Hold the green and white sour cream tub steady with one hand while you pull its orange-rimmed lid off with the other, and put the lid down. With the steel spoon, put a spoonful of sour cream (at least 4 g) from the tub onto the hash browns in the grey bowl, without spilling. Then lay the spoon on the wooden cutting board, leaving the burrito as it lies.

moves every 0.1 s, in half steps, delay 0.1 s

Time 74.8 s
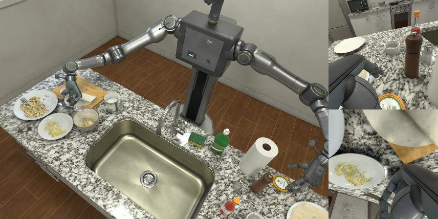C550 R369740448483502401543590495000t521547627i523560629m508553575r488551567l474549561e432722557 L680748355463592515539500592114t518512647i528378649m508376649r488452578l475454571e722693454

hold
hold
hold
hold
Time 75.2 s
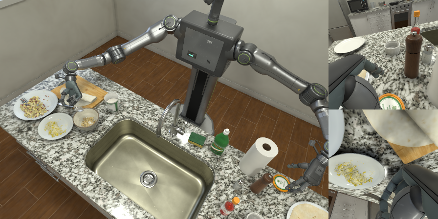C550 R369740448483502401543590495000t521547627i523560629m508553575r488551567l474549561e432722557 L680748355463592515539500592114t518512647i528378649m508376649r488452578l475454571e722693454

hold
hold
hold
hold
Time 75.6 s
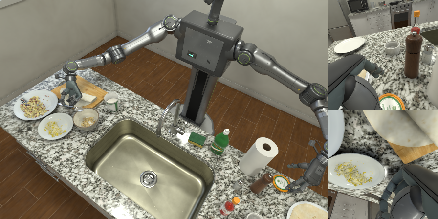C550 R369740448483502401543590495000t521547627i523560629m508553575r488551567l474549561e432722557 L680748355463592515539500592114t518512647i528378649m508376649r488452578l475454571e722693454

hold
hold
hold
hold
